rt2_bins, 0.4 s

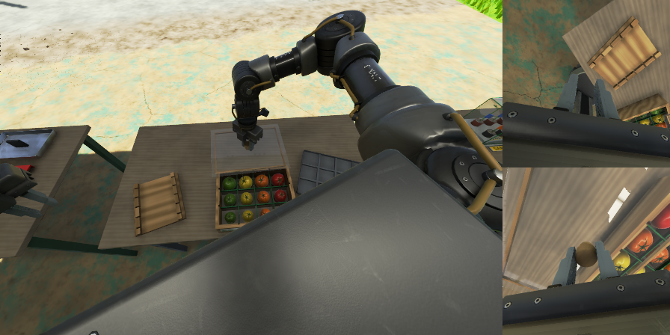R 507 -222 149, 1 0 -100, -91 -42 -1, 29. L 461 369 307, 0 0 -100, 40 -92 0, 26. Base. Head -28 59. Camera 111 -32 714, 45 -23 -86, -46 -89 0

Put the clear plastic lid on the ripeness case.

0 59 150 128 128 128 123 255 128 128 128 128 128 128 194 128 128 128 128 128
